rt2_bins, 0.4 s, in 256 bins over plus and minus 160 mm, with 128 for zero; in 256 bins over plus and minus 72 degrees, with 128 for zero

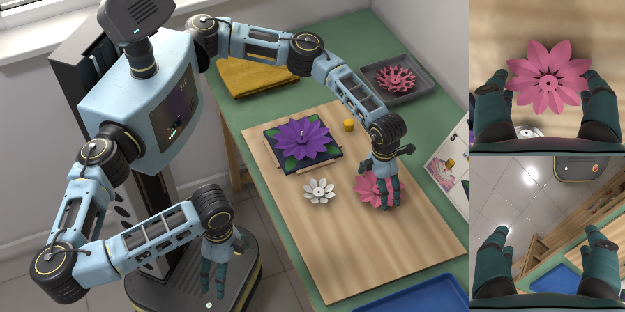R 382 -286 197, 0 0 -100, 0 100 0, 112, tips 19 -66 131, 19 66 131, -19 66 131, -19 -66 131. L 600 164 36, 0 0 -100, 71 -71 0, 112, tips 18 66 131, 19 -67 131, -19 -66 131, -19 66 131. Base. Camera 756 -761 1250, -36 55 -76, 89 44 -10

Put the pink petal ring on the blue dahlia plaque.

0 128 128 128 128 128 128 0 128 128 128 128 128 128 128 128 128 128 128 128 128 128 127 128 128 128 0 128 128 128 128 128 128 128 128 128 128 128 128 128 128 128
